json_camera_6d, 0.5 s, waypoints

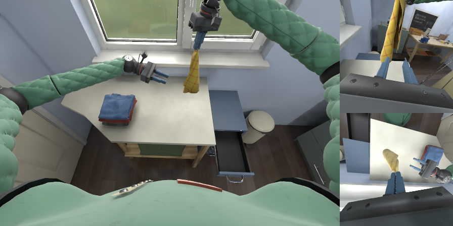R 116 -287 626, -16 57 81, -92 21 -34, 2. L -25 -185 789, 93 36 7, -27 81 -51, 35. Base. Head 0 57. Camera 1638, 0 -53 -85
{"right": {"position": [0.116, -0.287, 0.626], "rotation": [0.360, 0.795, -0.488, -0.918, 0.210, -0.336], "gripper": 0.002}, "left": {"position": [-0.025, -0.185, 0.789], "rotation": [0.236, -0.458, -0.857, -0.274, 0.815, -0.511], "gripper": 0.035}, "base": [0.000, 0.000, 0.000], "head": [-0.002, 1.001]}

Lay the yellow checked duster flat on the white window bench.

{"right": {"position": [0.116, -0.287, 0.626], "rotation": [0.540, 0.737, -0.407, -0.825, 0.369, -0.428], "gripper": 0.000}, "left": {"position": [-0.003, -0.190, 0.775], "rotation": [0.210, -0.453, -0.866, -0.320, 0.805, -0.499], "gripper": 0.035}, "base": [0.000, 0.000, 0.000], "head": [0.000, 1.000]}
